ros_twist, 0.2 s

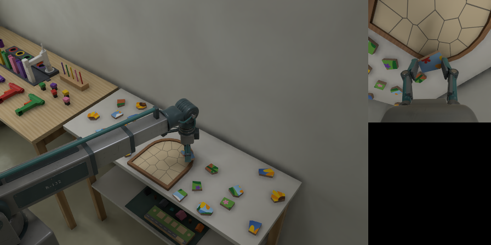R 733 -172 61, 0 0 -100, 75 66 0, 53. Base. Camera -45 -809 1116, 57 48 -66, 63 -78 -2

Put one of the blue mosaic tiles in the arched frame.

twist: {linear: {x: -0.109, y: 0.023, z: -0.021}, angular: {x: 0.01, y: -0.02, z: 1.36}}
gripper: {position: 0.048}
cmd_vel: {linear: {x: 0.000, y: 0.000}, angular: {z: 0.00}}
